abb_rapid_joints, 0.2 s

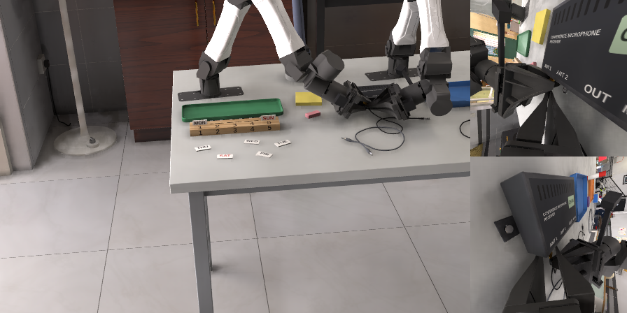R joints 45 27 123 -22 59 67, 300 113 802, 11 84 -53, 5 52 85, 24. L joints 7 32 110 50 27 -10, 323 120 807, -20 -88 -44, 3 44 -90, 3. Camera 2025 -494 1624, -87 12 -48, 16 99 -5
T_ROB_R: MoveAbsJ [44.9,27.1,122.8,-22.0,58.9,66.9], vmax, fine, tool0;
T_ROB_R: g_MoveTo 23.6;
T_ROB_L: MoveAbsJ [6.5,32.2,110.0,50.3,26.8,-9.9], vmax, fine, tool0;
T_ROB_L: g_MoveTo 3.5;

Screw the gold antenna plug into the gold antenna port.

T_ROB_R: MoveAbsJ [43.1,30.5,129.4,-42.3,53.7,71.8], vmax, fine, tool0;
T_ROB_R: g_MoveTo 10.6;
T_ROB_L: g_MoveTo 0.0;
